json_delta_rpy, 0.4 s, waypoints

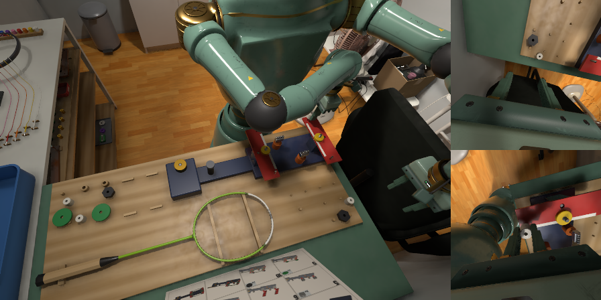R 279 109 133, -1 -2 -100, 100 -1 -1, 21. L 626 167 192, 0 0 -100, -100 1 0, 53. Base. Camera 658 -339 733, -46 16 -87, 28 96 3

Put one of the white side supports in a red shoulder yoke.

{"right": {"position": {"x": 0.0, "y": 0.0, "z": -12.0}, "grip": 0.00}, "left": {"position": {"x": 0.1, "y": -0.2, "z": 0.0}, "rotation": {"roll": 0.2, "pitch": 0.0, "yaw": -0.1}}, "base": {"forward": 0.0, "left": 0.2, "turn_left": 0.0}}
